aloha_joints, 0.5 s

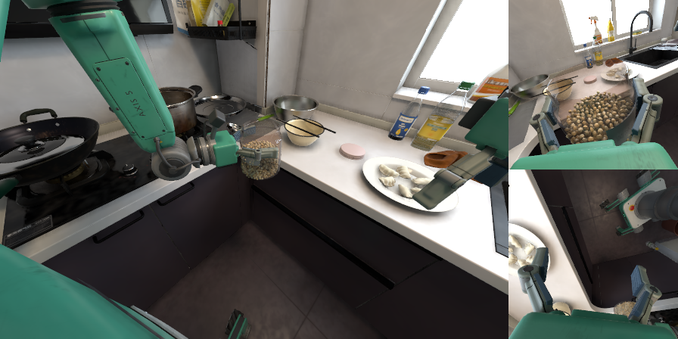R joints 139 33 63 114 -52 -80 25, 400 -168 1061, 0 0 -100, -67 74 0, 116. L joints 146 7 -1 141 132 -81 0, 474 165 1033, 74 -67 -4, -67 -74 1, 106. Torso joints 240. Base. Head 24 40. Camera 123 36 1253, 70 31 -65, 41 -91 0
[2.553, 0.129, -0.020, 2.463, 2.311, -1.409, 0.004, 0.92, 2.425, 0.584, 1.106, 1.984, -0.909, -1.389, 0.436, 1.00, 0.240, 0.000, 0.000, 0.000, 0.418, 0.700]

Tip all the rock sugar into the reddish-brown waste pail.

[2.558, 0.125, -0.014, 2.466, 2.319, -1.408, 0.003, 0.83, 2.427, 0.592, 1.105, 1.990, -0.911, -1.387, 0.436, 1.00, 0.240, -0.139, -0.019, 0.305, 0.417, 0.700]
